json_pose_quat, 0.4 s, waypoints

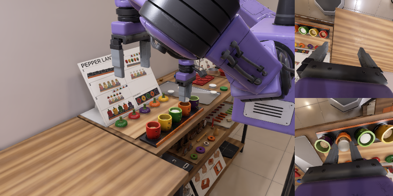R 388 -144 903, 0 0 -100, 13 99 0, 37. L 383 260 1153, 0 0 -100, 13 99 0, 94. Base. Camera 31 760 1341, 48 -77 -42, -86 -52 -2
{"right": {"position": [0.388, -0.144, 0.903], "rotation": [0.000, 0.067, 0.998, 0.000], "gripper": 0.037}, "left": {"position": [0.383, 0.260, 1.153], "rotation": [0.001, -0.066, -0.998, 0.002], "gripper": 0.094}, "base": [0.000, 0.000, 0.000]}

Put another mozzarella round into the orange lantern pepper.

{"right": {"position": [0.388, -0.144, 0.885], "gripper": 0.034}, "left": {"position": [0.383, 0.259, 1.153]}}
